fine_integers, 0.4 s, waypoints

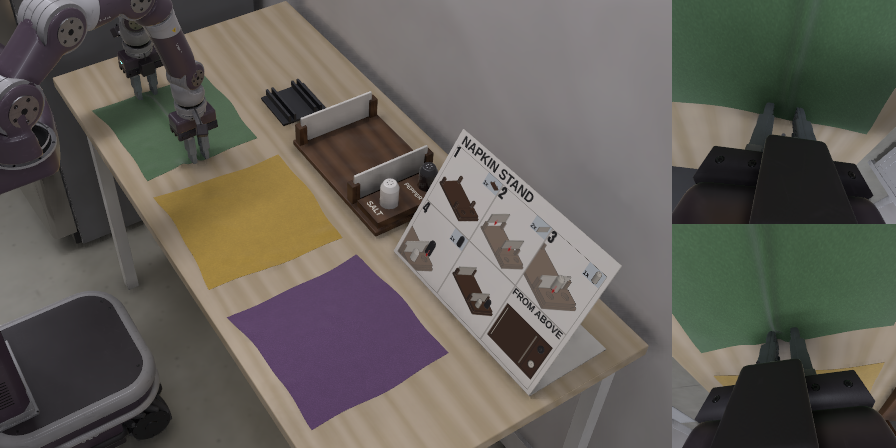R 443 -74 14, 0 -4 -100, 100 2 0, 20. L 435 207 14, 0 4 -100, -100 -2 0, 29. Base. Camera -115 -1573 1404, 37 59 -72, 85 -53 0
44263,-7429,1364,21803,22243,-411,1966,43479,20734,1362,-22256,21830,433,2921,0,0,0

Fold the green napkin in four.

44238,-7073,1093,21857,22288,-558,543,43297,21103,1095,-22273,21848,488,963,3,4,1
